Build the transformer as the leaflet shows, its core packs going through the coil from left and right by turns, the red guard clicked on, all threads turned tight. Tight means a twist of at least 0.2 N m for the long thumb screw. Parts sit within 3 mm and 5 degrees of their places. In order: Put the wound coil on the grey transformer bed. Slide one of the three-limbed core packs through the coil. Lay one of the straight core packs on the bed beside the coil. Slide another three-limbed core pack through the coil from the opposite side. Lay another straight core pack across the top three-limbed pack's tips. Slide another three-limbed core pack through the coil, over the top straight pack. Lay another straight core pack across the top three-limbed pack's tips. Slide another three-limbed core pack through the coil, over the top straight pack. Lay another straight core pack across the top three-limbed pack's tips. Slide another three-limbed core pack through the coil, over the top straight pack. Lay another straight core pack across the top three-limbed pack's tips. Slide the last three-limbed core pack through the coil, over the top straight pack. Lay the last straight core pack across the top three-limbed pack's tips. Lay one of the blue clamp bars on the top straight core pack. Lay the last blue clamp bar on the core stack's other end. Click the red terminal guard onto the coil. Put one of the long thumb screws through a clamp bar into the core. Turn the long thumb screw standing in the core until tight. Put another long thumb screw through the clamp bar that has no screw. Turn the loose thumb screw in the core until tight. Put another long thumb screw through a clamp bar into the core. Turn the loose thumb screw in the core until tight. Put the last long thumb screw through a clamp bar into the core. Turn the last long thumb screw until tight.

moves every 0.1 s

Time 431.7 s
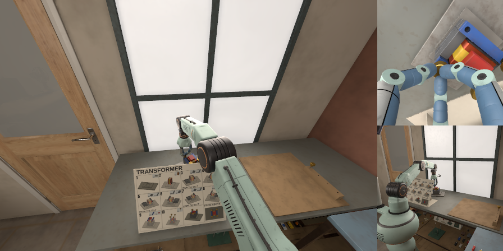C532 R491652405499600500560501420005t500486646i508503643m492505643e523572325

R500506500500503499500
hold
Ri503503503
R501505500
R501502500t500498500i505504503m494502503
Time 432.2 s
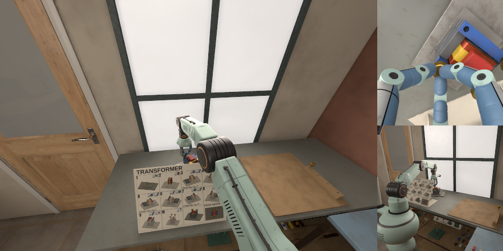C532 R492651405500600501559501419006t500485646i508503644m492505644e523572325

R500499500500497500500t500495500i508506503m491504503
R500498500500478500500t500494500i510507503m490505503
R500498500499457500500i509506502m491505502
R500499500499448500500m495503501
